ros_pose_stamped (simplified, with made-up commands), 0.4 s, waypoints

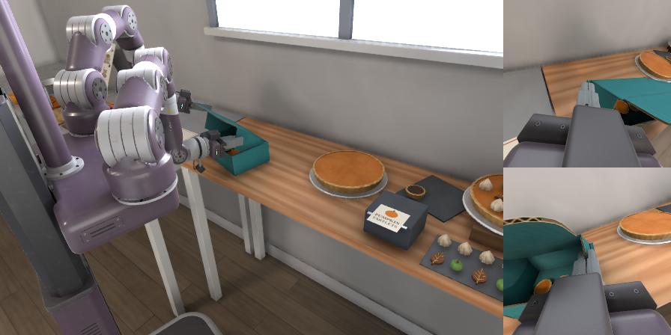R 464 104 122, 98 -4 -18, -5 -100 -5, 6. L 498 358 157, 87 -31 -39, -33 -94 2, 0. Base. Camera -82 -809 675, 46 71 -53, 81 -58 -9
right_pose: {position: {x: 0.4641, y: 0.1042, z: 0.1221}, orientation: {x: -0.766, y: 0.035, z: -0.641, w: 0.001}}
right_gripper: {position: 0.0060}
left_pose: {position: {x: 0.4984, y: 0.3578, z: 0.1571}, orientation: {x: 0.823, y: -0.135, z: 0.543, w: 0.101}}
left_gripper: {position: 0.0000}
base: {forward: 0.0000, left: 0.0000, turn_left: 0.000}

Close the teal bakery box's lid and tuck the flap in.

right_pose: {position: {x: 0.4642, y: 0.1046, z: 0.1221}, orientation: {x: -0.765, y: 0.035, z: -0.643, w: 0.001}}
right_gripper: {position: 0.0037}
left_pose: {position: {x: 0.5353, y: 0.3462, z: 0.1592}, orientation: {x: 0.841, y: -0.236, z: 0.459, w: 0.162}}
left_gripper: {position: 0.0049}
base: {forward: 0.0001, left: -0.0001, turn_left: 0.000}
